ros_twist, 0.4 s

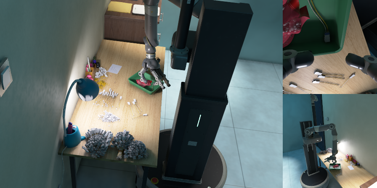R 277 267 71, -32 -10 -94, -52 -81 26, 49, tips 0 -37 159, 30 123 158, 0 35 161, -30 124 157. Camera -1324 274 1287, 77 2 -63, 10 -99 9

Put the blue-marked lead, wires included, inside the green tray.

twist: {linear: {x: 0.010, y: -0.007, z: 0.084}, angular: {x: -0.13, y: -0.50, z: 0.37}}
gripper: {position: 0.050}
thumb: {thumb_x: 0.000, thumb_y: 0.000, thumb_z: 0.000}
index: {index_x: 0.000, index_y: 0.003, index_z: -0.001}
middle: {middle_x: 0.000, middle_y: 0.000, middle_z: 0.000}
ring: {ring_x: 0.000, ring_y: 0.000, ring_z: 0.000}
